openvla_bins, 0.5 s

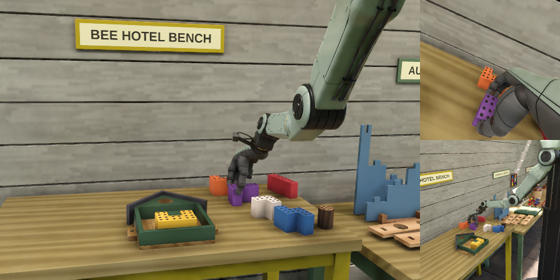R 86 153 1411, -26 96 13, -18 -18 97, 66, tips 19 12 149, 31 95 150, 8 98 150, -13 48 79. Base. Camera 460, 2 -98 -18

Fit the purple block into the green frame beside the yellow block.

121 97 109 127 148 132 102 129 151 124 127 118 126 127 115 125 128 128 124 128 128 128
